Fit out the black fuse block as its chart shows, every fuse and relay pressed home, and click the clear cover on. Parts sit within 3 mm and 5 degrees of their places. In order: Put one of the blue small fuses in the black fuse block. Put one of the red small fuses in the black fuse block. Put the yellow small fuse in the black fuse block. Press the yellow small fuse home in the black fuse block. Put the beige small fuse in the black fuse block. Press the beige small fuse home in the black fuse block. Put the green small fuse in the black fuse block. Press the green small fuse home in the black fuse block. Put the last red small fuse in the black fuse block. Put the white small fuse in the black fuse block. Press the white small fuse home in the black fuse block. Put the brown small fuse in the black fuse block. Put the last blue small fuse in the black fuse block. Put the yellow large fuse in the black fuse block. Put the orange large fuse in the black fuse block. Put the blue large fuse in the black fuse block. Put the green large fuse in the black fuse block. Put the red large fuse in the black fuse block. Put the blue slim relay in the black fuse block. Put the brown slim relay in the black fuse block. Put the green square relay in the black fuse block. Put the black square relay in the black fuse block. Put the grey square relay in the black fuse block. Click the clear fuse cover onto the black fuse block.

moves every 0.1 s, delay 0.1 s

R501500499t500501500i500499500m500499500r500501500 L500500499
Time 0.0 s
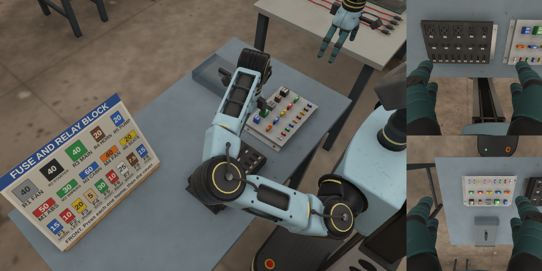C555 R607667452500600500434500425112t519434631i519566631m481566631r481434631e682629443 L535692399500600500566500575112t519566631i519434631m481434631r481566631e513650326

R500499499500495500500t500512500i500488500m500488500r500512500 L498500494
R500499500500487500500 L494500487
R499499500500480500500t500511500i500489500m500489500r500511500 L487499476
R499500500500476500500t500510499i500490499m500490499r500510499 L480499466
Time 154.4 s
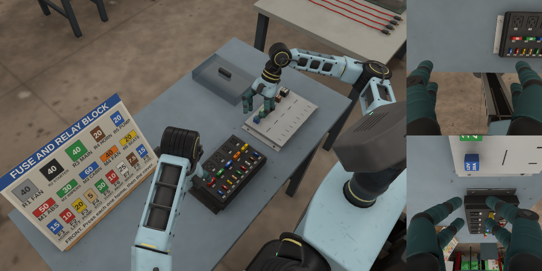C555 R550728436470589465575500434032t518476631i519524631m481524631r481476631e640691438 L494692341500600500565500576112t519566631i519434631m481434631r481566631e483657267

R504529504e503502499
R502521501e502502499
R501514500e500501500
R501508499
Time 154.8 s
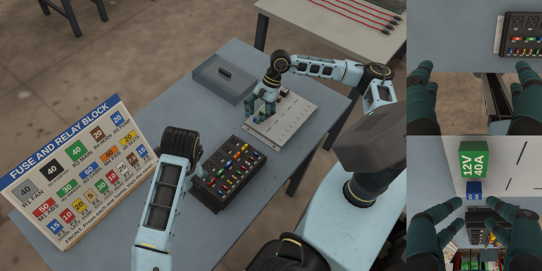C555 R552739439470589465575500434032t518476631i519524631m481524631r481476631e642692438 L494692341500600500565500576112t519566631i519434631m481434631r481566631e483657267

hold
hold
hold
hold
hold
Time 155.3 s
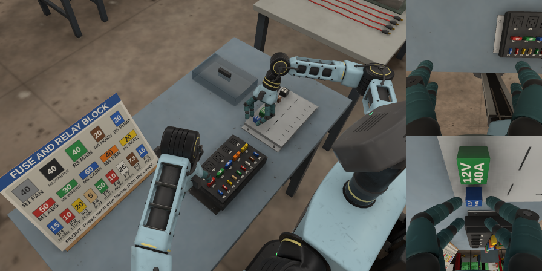C555 R552741439470589466575500434032t518476631i519524631m481524631r481476631e642692438 L494692341500600500565500576112t519566631i519434631m481434631r481566631e483657267

hold
R499499498
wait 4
R501501499t501511500i500489500m500490500r500510500
R501501499500500501500t501506498i500490497m500490497r500510497
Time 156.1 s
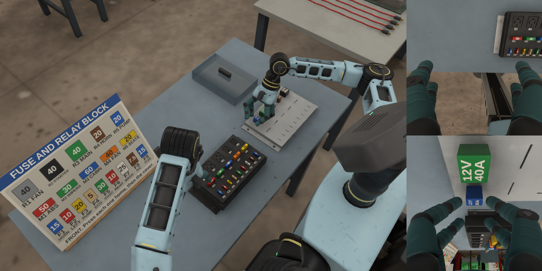C555 R551741439470589466575500434032t518476631i519524631m481524631r481476631e642692438 L494692341500600500565500576112t519566631i519434631m481434631r481566631e483657267

R501501499t500503500i500496500m500496500r500504500
Rt500499500m500496500r500504500
R501500499t500508498i500489496m500491497r500509497
Rt500518493i500474488m500476489r500524489
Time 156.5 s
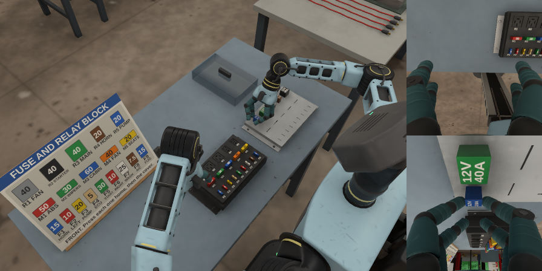C555 R552741439469589466575500434022t519481631i519519631m481516631r481484631e642692438 L494692341500600500565500576112t519566631i519434631m481434631r481566631e483657267

Rt500526488i500463478m500467479r500533479
Rt500524488i500464478m500474483r500526483
Rt500524488i500463477m500476484r500524484
R501498499i500464478m500477485r500523485
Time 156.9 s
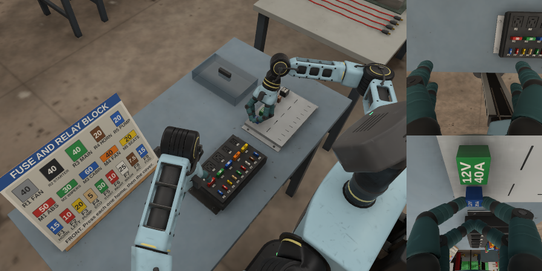C555 R552741439469589466575500434016t519484630i519516630m481505626r481495626e643692438 L494692341500600500565500576112t519566631i519434631m481434631r481566631e483657267

R501493499t500523489
R500487499
R498479497
R494472492
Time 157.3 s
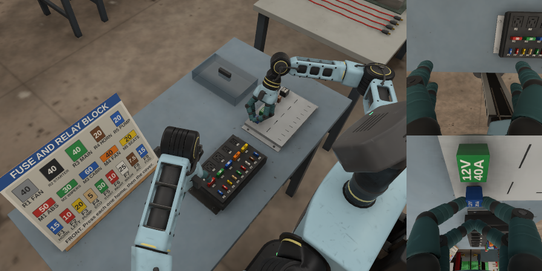C555 R552739439469589466575500434016t519484630i519516630m481505626r481495626e642691438 L494692341500600500565500576112t519566631i519434631m481434631r481566631e483657267

R484469480
R472471466i500464479m500478486r500522486
R463479455
R458487450
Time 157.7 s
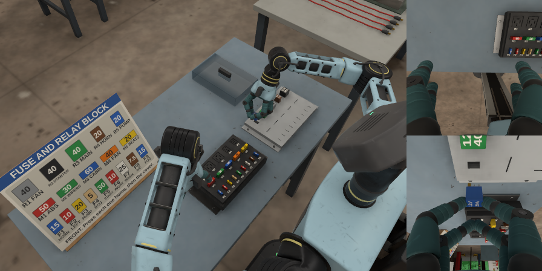C555 R546730432470589466575500434016t519484630i519516630m481505626r481495626e636691439 L494692341500600500565500576112t519566631i519434631m481434631r481566631e483657268

R460494452500500500500
R465497457
R473499466
R480500475
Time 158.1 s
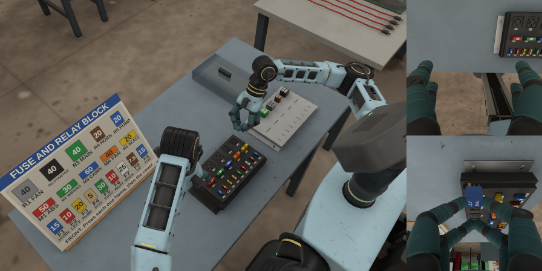C555 R533728416470589466575500434016t519484630i519516630m481505626r481495626e623694440 L494692341500600500565500576112t519566631i519434631m481434631r481566631e483657268

R488502484t500522490i500465480
R493504490
R497504495500500500500
hold
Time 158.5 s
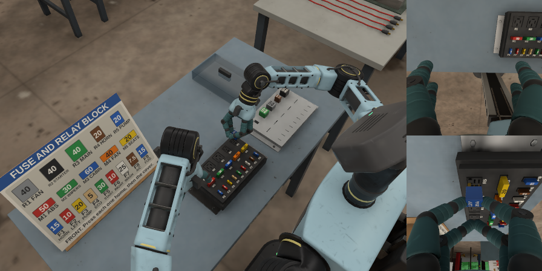C555 R528728411470589466575500434016t519484630i519516630m481505626r481495626e619695440 L494692340500600500565500576112t519566631i519434631m481434631r481566631e483657267

hold
hold
Rm500479487r500521487
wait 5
R502500499
R502502499
R502504499
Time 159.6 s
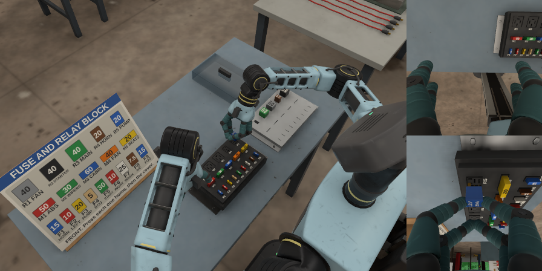C555 R528729411470589466575500434016t519484630i519516630m481505627r481495627e619695440 L494692340500600500565500576112t519566631i519434631m481434631r481566631e483657267

R502505499
R501506499
R501506499
R501507499
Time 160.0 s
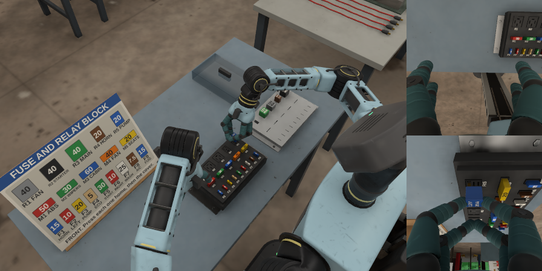C555 R528731411470589466575500434016t519484630i519516630m481505627r481495627e620696439 L494692340500600500565500576112t519566631i519434631m481434631r481566631e483657267

R501507500
R501507500
R501508500
R501509499
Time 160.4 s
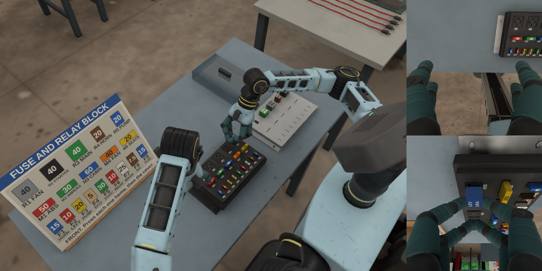C555 R528733411470589466575500434016t518484630i519516630m481505627r481495627e620696439 L494692340500600500565500576112t519566631i519434631m481434631r481566631e483657267

R501510499
R501510500
R501510500
hold
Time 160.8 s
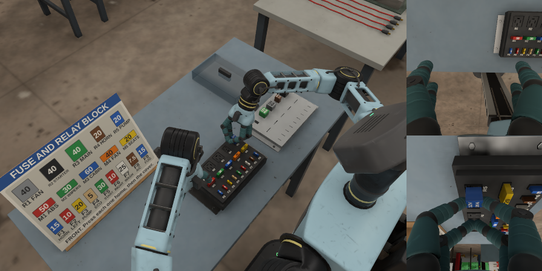C555 R528734411470589466575500434016t518484630i519516630m481505627r481495627e620697439 L494692340500600500565500576112t519566631i519434631m481434631r481566631e483657268

hold
R501503499t500520492i500468483m500480488r500520488
R501500499t500509497i500484494m500491495r500509495
Rt500499500i500501500m500501500r500499500
R501498499t500498500i500503500m500503500r500497500
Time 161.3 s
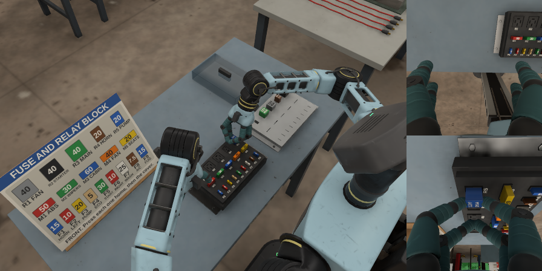C555 R528734411470589466575500434017t518483630i519517631m481506627r481494627e620697439 L494692340500600500565500576112t519566631i519434631m481434631r481566631e483657268

R501494499t500496500i500504500m500504500r500496500
R502487500t500494500i500506500m500511502r500489502
R503479501t500493501m500512503r500488503
R507473506t500497501i500503500m500512503r500488503
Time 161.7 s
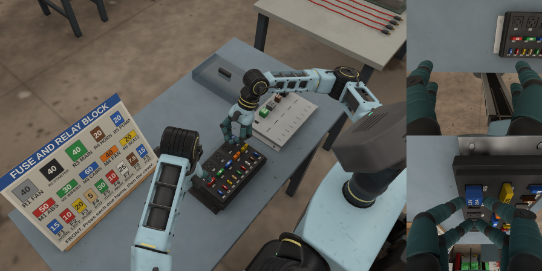C555 R528733411470589466575500434025t518479630i519521631m481510627r481490627e620696439 L494692341500600500565500576112t519566631i519434631m481434631r481566631e483657267

R518473519m500508502r500492502
R530477533m500505501r500495501
R540485544m500503501r500497501
R546493550m500502501r500498501
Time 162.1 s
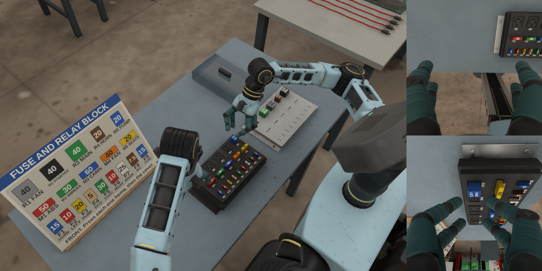C555 R534724418470589466575500434031t518476631i519524631m481522630r481478630e628692440 L493692340500600500565500576112t519566631i519434631m481434631r481566631e483657267

R548497552
R549499553
R549500553
R548500553
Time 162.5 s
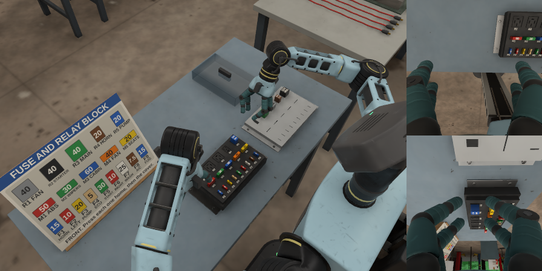C555 R550723436469589466575500434031t518476631i519524631m481523631r481477631e641689439 L494692341500600500565500576112t519566631i519434631m481434631r481566631e483657267

R548500553
R548502552
R546510550
R542520545
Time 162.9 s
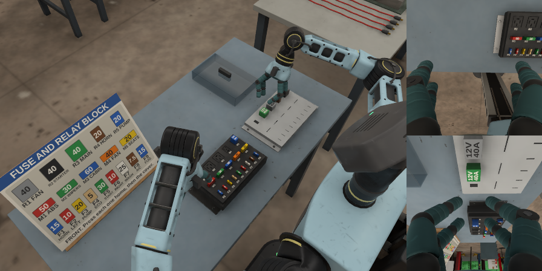C555 R565723454469589466575500434031t518476631i519524631m481523631r481477631e649686436 L494692341500600500565500576112t519566631i519434631m481434631r481566631e483657267

R531531533
R519538520
R510537509
R504530503
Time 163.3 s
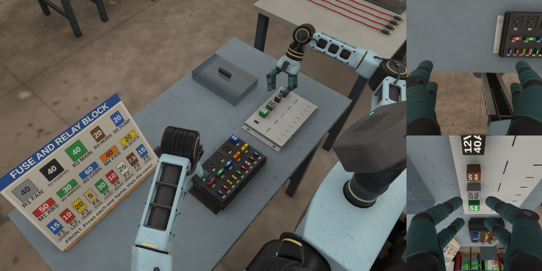C555 R574731464470589465575500434031t518476631i519524631m481523631r481477631e651687436 L494692341500600500565500576112t519566631i519434631m481434631r481566631e483657267

R502522500
R501516499
hold
hold
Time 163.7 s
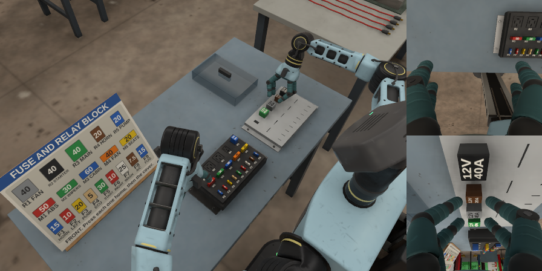C555 R575740465470589466575500434031t518476631i519524631m481523631r481477631e651689435 L494692341500600500565500576112t519566631i519434631m481434631r481566631e483657267

hold
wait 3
R500499498
hold
hold
